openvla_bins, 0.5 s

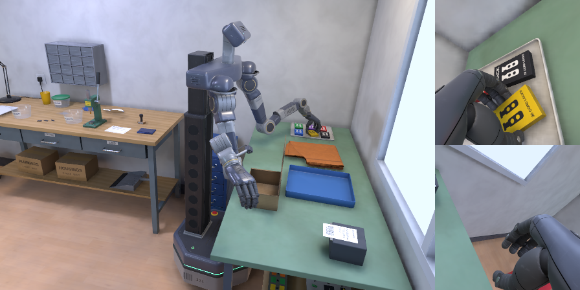R 109 201 1130, 14 98 12, 48 4 -88, 36, tips 15 21 124, 21 72 125, 4 72 125, -12 73 122, -27 75 109. L 635 -87 2173, -3 87 49, -99 4 -13, 49, tips 16 -14 124, 21 -79 125, 4 -79 125, -12 -77 122, -28 -75 109. Base. Camera 816, 3 -91 -41

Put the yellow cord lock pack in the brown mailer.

128 128 128 128 128 128 84 128 128 128 128 128 128 128 128 129 128 128 128 128 128 128 119 91 96 128 140 131 91 128 128 128 128 128 128 128 128 128 128 128 128 128 128 128 128 128 128
